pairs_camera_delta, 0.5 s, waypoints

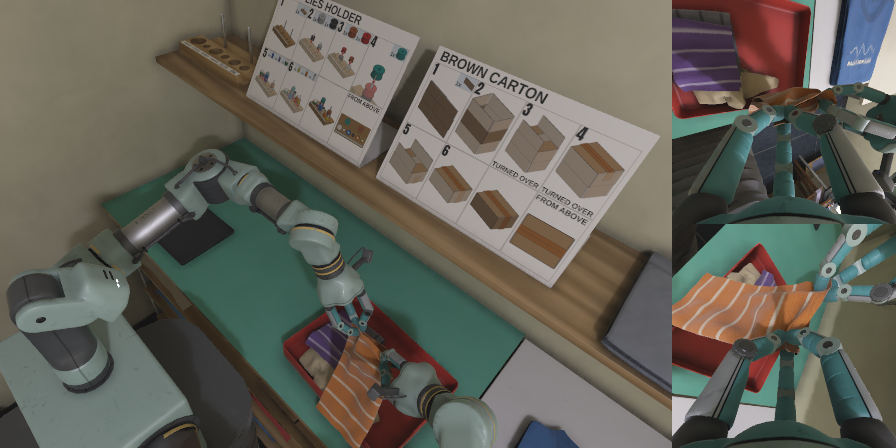R 100 279 854, -38 -9 92, 59 -79 17, 1, tips 0 -5 148, 7 5 146, -7 9 148. L 44 207 886, 35 81 47, 90 -15 -42, 0, tips 0 7 148, 5 -3 148, -9 -5 149. Base. Camera 1043, 6 -70 -71

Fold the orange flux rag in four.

R: position x=+32 y=-6 z=+42 rotation rx=+0.2 ry=+0.7 rz=-0.7 grip=+38 thumb thumb_x=+0 thumb_y=+30 thumb_z=-21 index index_x=-31 index_y=-19 index_z=-28 middle middle_x=+34 middle_y=-24 middle_z=-31 | L: position x=+37 y=-8 z=+43 rotation rx=+8.5 ry=+3.4 rz=-6.0 grip=+44 thumb thumb_x=+0 thumb_y=-30 thumb_z=-21 index index_x=-33 index_y=+20 index_z=-32 middle middle_x=+38 middle_y=+22 middle_z=-34 | base forward=+0 left=+0 turn_left=+0.0
